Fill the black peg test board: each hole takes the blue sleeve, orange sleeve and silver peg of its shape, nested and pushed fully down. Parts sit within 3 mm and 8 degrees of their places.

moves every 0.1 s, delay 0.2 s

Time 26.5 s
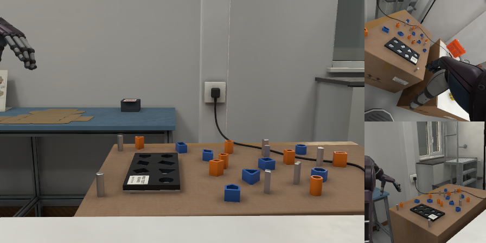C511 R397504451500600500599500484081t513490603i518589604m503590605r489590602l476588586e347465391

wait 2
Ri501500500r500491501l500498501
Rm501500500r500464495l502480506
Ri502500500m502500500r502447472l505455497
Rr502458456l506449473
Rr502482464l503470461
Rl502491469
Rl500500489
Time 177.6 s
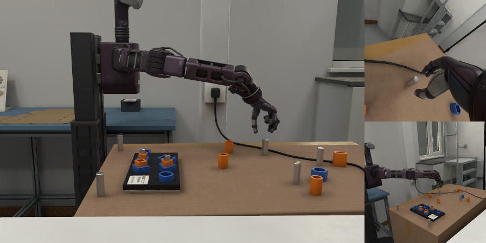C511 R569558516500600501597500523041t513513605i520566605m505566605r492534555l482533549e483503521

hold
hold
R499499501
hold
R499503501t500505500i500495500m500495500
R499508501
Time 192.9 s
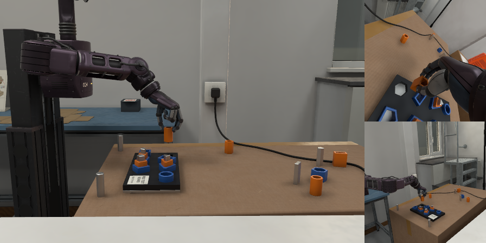C511 R487552495501600499599499489022t512520605i520554606m505555605r492534549l482534544e403499469

R478521506501494501500
R492519503501497501500
hold
R500504501
hold
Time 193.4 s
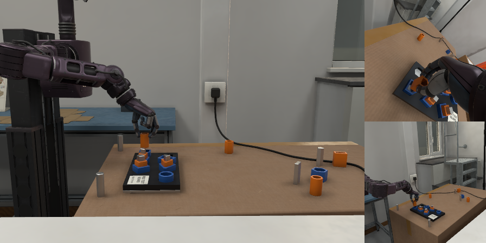C511 R471558499501600500600499502022t513520605i520554606m505555605r492535548l482535544e389501467

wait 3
R501500501
hold
R501500501
hold
hold
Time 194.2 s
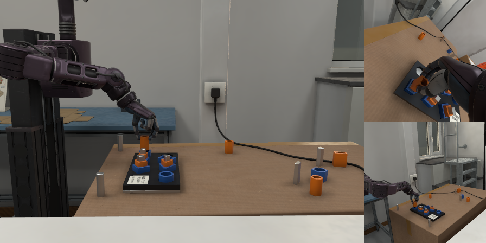C511 R471560499500600500600500502022t513520605i520554606m505555605r492535548l482535544e390501467

hold
R500500502500501499500
R500501502500502499500
R500503501
R500505501500502500500
R500507501500501500500
R499508501
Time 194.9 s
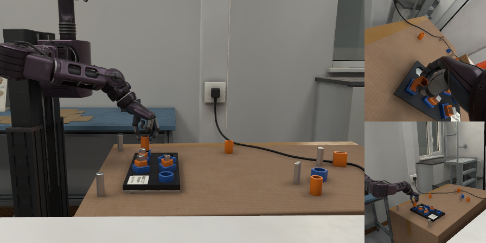C511 R471560499501600500600499501022t513520605i520554606m505555605r492535548l482535544e390502467

R499511501
R500513501
R500515502
R500514501
R500510501
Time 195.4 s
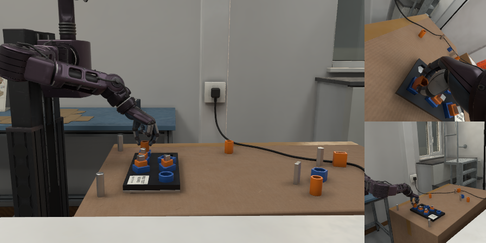C511 R471565499501600500600499500022t513520605i520554606m505555605r492535548l482535544e391503467

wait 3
Rt500505499i500497499m500498499
Rt500501500i500500501m500500501
Rt500498500i500502500m500502500
Rt500496500i500504500m500505500
Rt500490500i500513499m500512500r500500501l500500501
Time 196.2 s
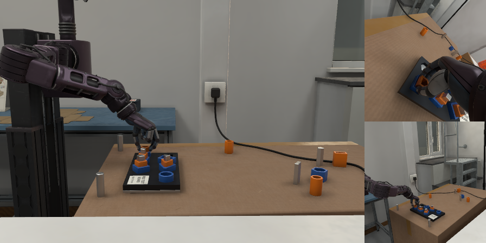C511 R471568499501600500600499500023t512519605i520554606m505555605r492535548l482535544e392503467

Rt500489500i500517499m500517501r500500503l500498502
Rt500495499i500510499m500511500r500499503l500499502
Rt500499500i500503500m500503500r500498503l501498503
Rr500498503
Rl501499502
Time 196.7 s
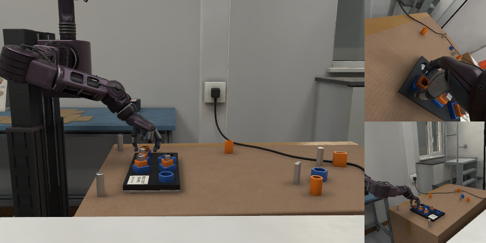C511 R471569499501600500600499500049t512509605i520570605m505570605r492535550l482533546e392503467

R500494501i500499500r500500502
R500483501501501500500l500500501
R501471497502506499500l500500501
R503463491504512498500r500501501
R508465480506516498500
R513474467507519497500l500501501
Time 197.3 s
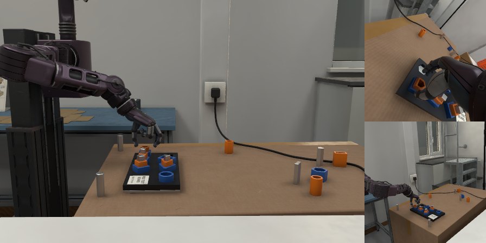C511 R471563499502600501600499498047t512509605i520569605m505569605r492533554l482532549e390502467

R517485457507520496500
R518494451507520495500
R516498449506520495500
R513500450506520495500
R510500449505520494500
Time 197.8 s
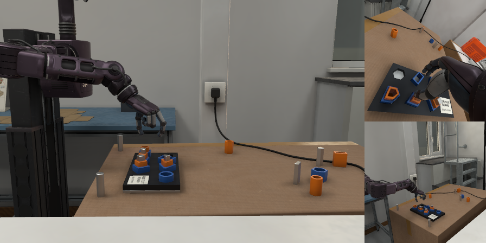C511 R477553483509599511595495468047t512509605i520569605m505569605r492534555l482533550e387501467

R508500449505520494500
R505500448504520494500
R502500448504520493500
R499500450503520493500
R496500453503519493500
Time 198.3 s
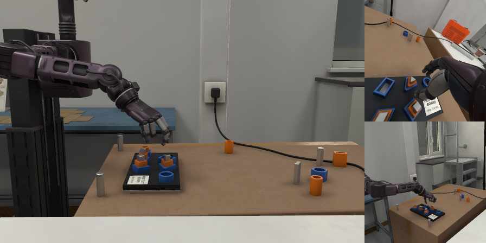C511 R482553459521596515579492440047t512509605i520569605m505569605r492534555l482533550e387501467

R496499461502516494500
R496499472501511496500
R497499483500507497500
hold
hold
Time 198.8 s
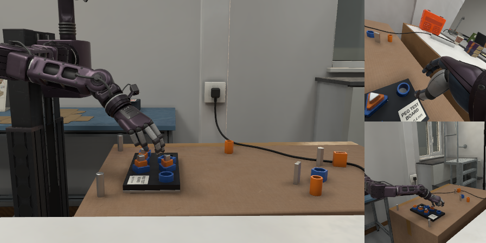C511 R481553438535593512559489420047t512509605i520569605m505569605r492534555l482533550e387502467

hold
hold
hold
B502503503
B507512513
B514526527
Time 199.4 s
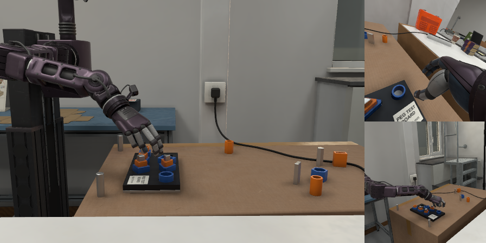C511 R481553436536592511557487419047t512509605i520569605m505569605r492534555l482533550e387502467

R504499505500500501500 B520539540
B525549550
B528553554
B528554555
B526549552
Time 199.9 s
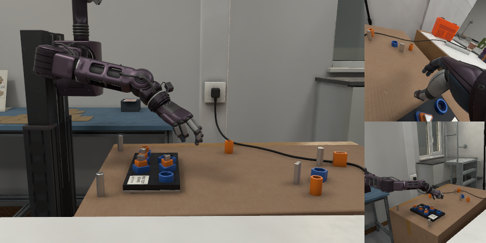C511 R510552468534593516566488426047t512509605i520569605m505569605r492534555l482533550e409502482

B522542544
B517531533
B509518519
B507505511
B514495516
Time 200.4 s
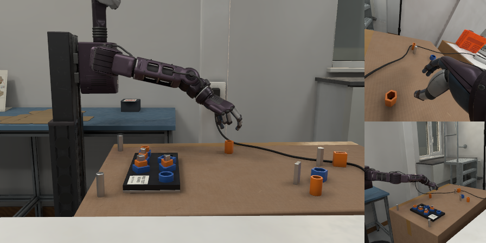C511 R540553511531593521577488437047t512509605i520569605m505569605r492534555l482533550e440502512

B529489532
B544486549
B553484559
R504501504 B556483562
B553484559
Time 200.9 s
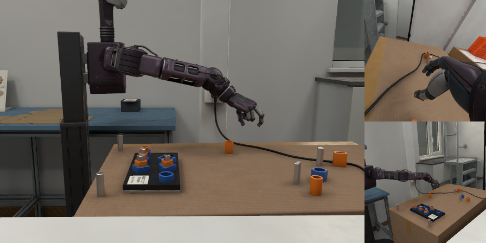C511 R571553528528593525584488448047t512509605i520569605m505569605r492534555l482533550e473502519

B544487549
B530491534
B515495517
hold
hold
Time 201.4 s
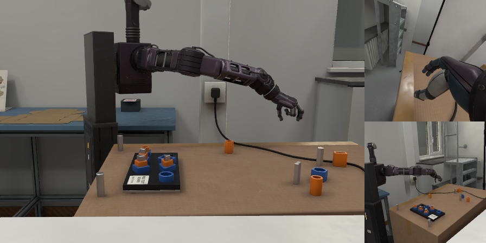C511 R604553553524593529591488461047t512509605i520569605m505569605r492534555l482533550e505502528

hold
hold
hold
hold
hold
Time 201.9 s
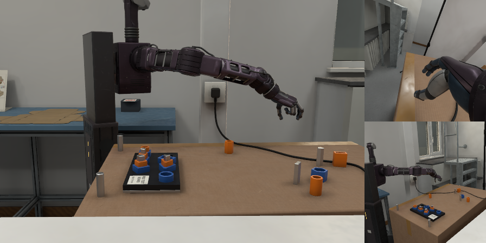C511 R603553553524593529591488461047t512509605i520569605m505569605r492534555l482533550e507502529

R502499493502503499500
R508499484504507499500
R514500473506512499500
R517500466508516498500
R519500461509518497500
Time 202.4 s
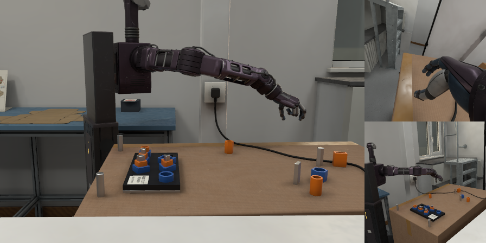C511 R606553548527591531588489454047t512509605i520569605m505569605r492534555l482533550e508502530

R518500459509519496500
R516500458509519495500
R512500457509519494500
R506500455508519494500
R501500454508520493500
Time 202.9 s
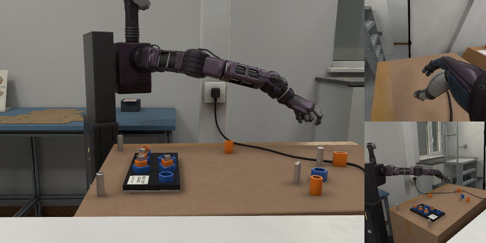C511 R613553530541585534572493431047t512509605i520569605m505569605r492534555l482533550e512503532

R494499454507520493500
R489500454507520492500
R485500455507519492500
R483501457506519492500
R483501460505518492500
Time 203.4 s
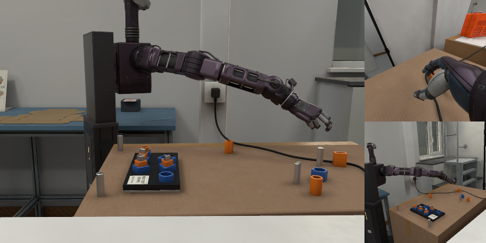C511 R613553508560575528546496411047t512509605i520569605m505569605r492534555l482533550e512505532

R484502465504517492500
R489506476503513494500
R493509487502510496500
R497508496501505498500
hold
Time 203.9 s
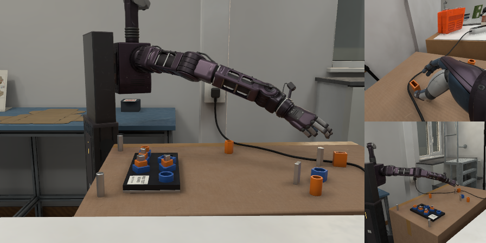C511 R607554491574565516522499403047t512509605i520569605m505569605r492534555l482533550e508505530

hold
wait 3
R499499503
R498499503
hold
hold
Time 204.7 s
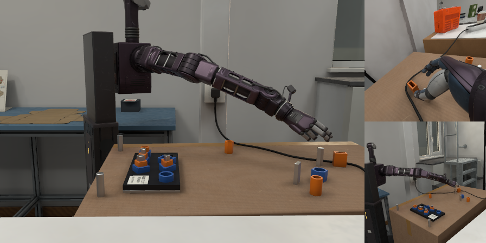C511 R606556491575564515519500402047t512509605i520569605m505569605r492534555l482533550e509506531

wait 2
Rt500498500i499503501m500496499
Rt500492501i497510501m499485491
R499499502t500485500i495516500m499473477
Rt501484498i495515497m500474467
Rt501489497i496510497m500485469
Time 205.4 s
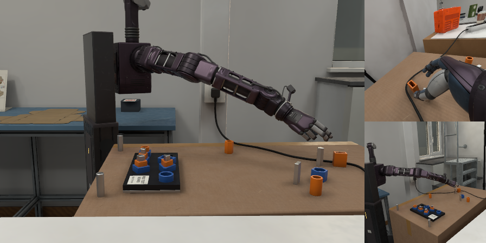C511 R606556491575564515519500402049t512506605i519573606m505563602r492534555l482533550e509506530

Rt500494498m500495482
Rm501498494
Rm501500497
hold
hold
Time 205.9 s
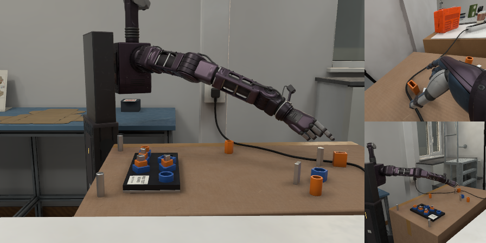C511 R606556491575564515519500402061t512490603i513589603m505537563r492534555l482533550e509506530

hold
R499500502t500502501i499498501
R499505502t500517502i499482502
R499510502
R499512501
R498509501t500507499
R498505501t500503500i500497500
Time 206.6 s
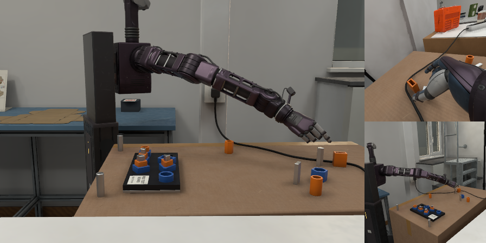C511 R606558491575564515519500402038t512504605i512573606m505537562r492534555l482533550e509507531

Rt500501500i500499500
Rt501506500i501494500m500500498r500500499l500500499
Rt500501500i500498500m500499500r499500500l500499500
Rt500506499i500493499m500500499r500500499l500500499
R499504502t500504500i500495500m500500501r500500501l500500501
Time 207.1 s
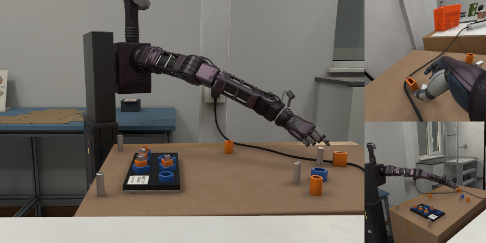C511 R606560491575564515519500402029t513511605i513567606m505537561r492534555l482533550e510508532

R498513502501500500500t500504500i500495500
R498520502t500499500i500499500
R498521502t500505499i500495499m500500499r500500499l500500499
R498515502t500503500i500499500m499500500r499500500l500500499
R498507502t500504500i500496500r499500500
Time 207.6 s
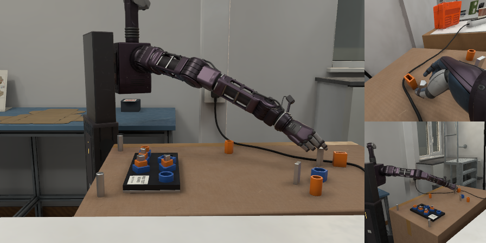C511 R606565491575564515519501402022t513515605i513562605m505537562r492534555l482533551e512511533

Rt500499500i500501500m500500501r500500501
Rt500499500
Ri500502500
Rt500505500i500496500
Rt500505500i500496500
Rt500505500
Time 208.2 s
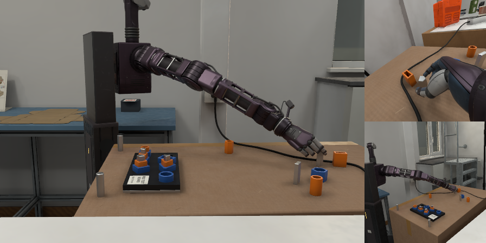C511 R606568491575564515519501402018t513518604i513560605m505537562r492534556l482533550e513513535

Rt500504500i500496500
Rt500504500
Ri500496500
Rt500503500i500496500
Rt499504500i500496500
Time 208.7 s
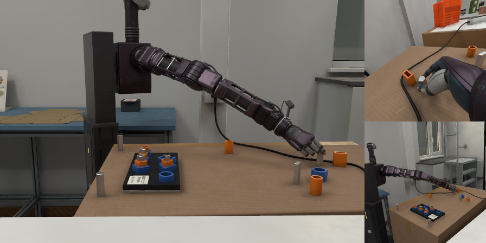C511 R606568491575564515519501402008t513525604i513554605m505537562r492534556l482533550e513513535

Rt500502500i500498500
Rt500503499i500497499m500500499r500500499
Rt501508497i501492497m500500498r500500498l500500498
Rt501511496i502489496m500500497r500500497l501500498
Rm500500497l501501498
R498497502t501511497m500500497r500500498l501501498
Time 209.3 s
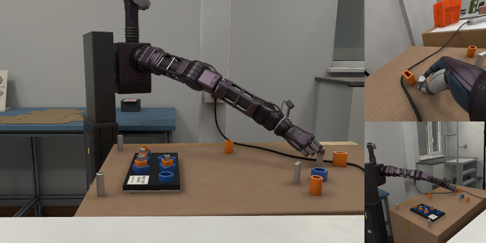C511 R606568491575564515519501402005t513527604i513552605m505537562r492534555l482533549e513513535

R498494502m500500497r500500498
Rr500500498l500500498
Rm500500497r500500498l500500498
R499499502
Rm500500498r500500498l500500498
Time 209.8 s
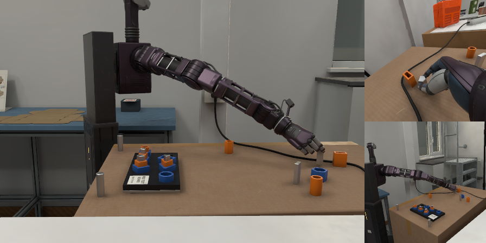C511 R606567491575564515519501402004t513527604i513551605m505537557r492534551l482534546e512512534

Rm500500498r500501498
hold
R498497502e502496501
R498491502e502491501
R498484501m500501499r500501499l500501499e502485501
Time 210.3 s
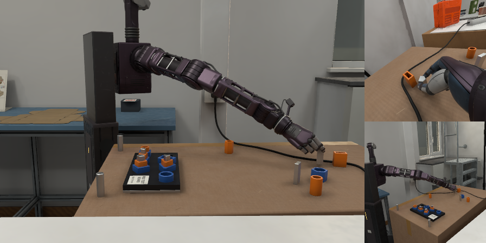C511 R606567491575564515519501402004t513527604i513551605m506537554r492535548l482534543e513512534

R498484501e501485501
R498489502e501491501
Re501497500
hold
R499500502
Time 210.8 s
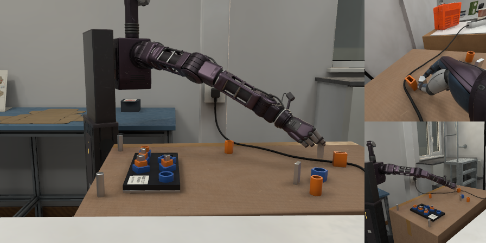C511 R606562491575564515519501402005t513527604i513551605m506538553r492535547l482535543e513507534

hold
hold
R498490507
R497481515
R495481532
R494489549
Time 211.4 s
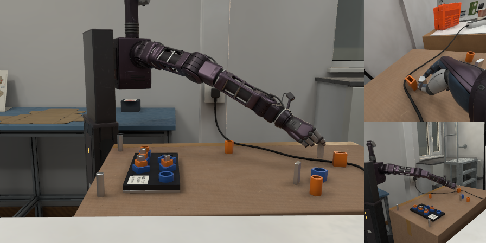C511 R606561492575564515519501402005t513527604i513551605m506538553r492535547l482535543e512506534

R494495562
R494498565
R494499566
R494502565
R495512556500500500500
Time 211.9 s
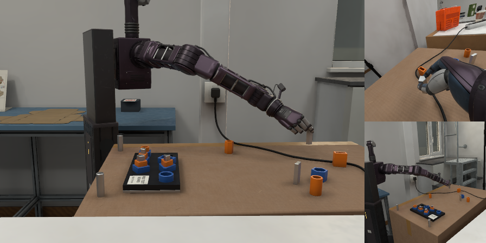C511 R604556513575564515519500402005t513527604i513551605m506538553r492535547l482535543e506500528

R496523542
R498528525
R499525511
R499515502
hold
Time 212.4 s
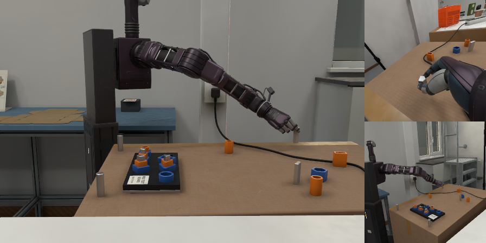C511 R602564536575564514519500402005t513527604i513551605m506538553r492535547l482535543e511504532

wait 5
R499499500
hold
Rt502511497r499501499
hold
hold
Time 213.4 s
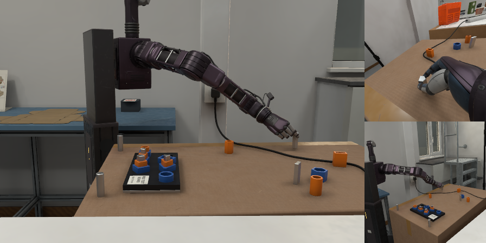C511 R602566536575564515519500402005t513527604i513551605m506538553r492535547l482535543e511505533

R500502501
R500504501501500501500
R500505501
R500503501
hold
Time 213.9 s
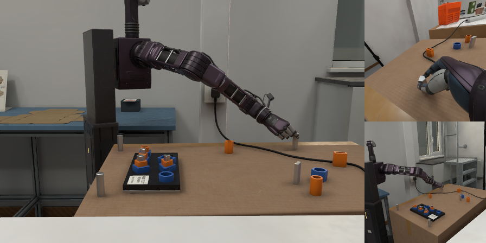C511 R602567536575564515519501402005t514527604i513551605m506538553r491536547l482535542e512505533

hold
hold
Rt501506499i501495499
Rt500499500i500499500
Rt500498500i500502500
Rt500496500i500504500
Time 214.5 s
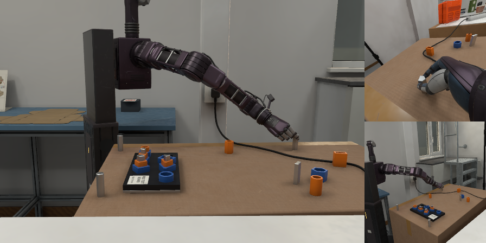C511 R603568536575565515519501402005t514527605i513552605m506538553r491536547l482535542e512506533

Rt500489500i500511500m500500502r500500501l500500501
Rt499488500i499512500m500500505r501497503l500499502
Rr500499504l501498505
Rm500500505r500498504l500499503
Rm500499504r500500505l500500502
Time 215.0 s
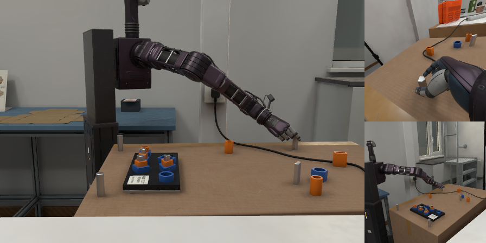C511 R603568536575565515519501402023t513515605i513563605m506538556r492534549l482534544e512506533

Rm500499504l500500501
R499496501l501500501
R499489501r500500502l500500501
R499481501l500500501
R499475501m500500501l500500501
